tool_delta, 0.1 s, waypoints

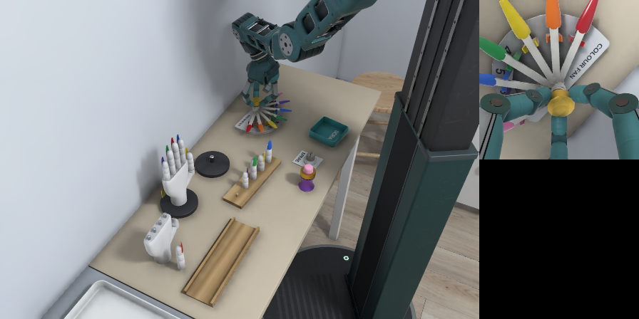R 52 928 1239, -12 99 6, -90 -14 41, 24, tips 0 -18 152, 19 11 152, -18 11 152. Base. Camera 997, 0 69 72, 100 0 0

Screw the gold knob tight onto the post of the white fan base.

R500502500499493552486t500509496i488493495m511494495 B500500501
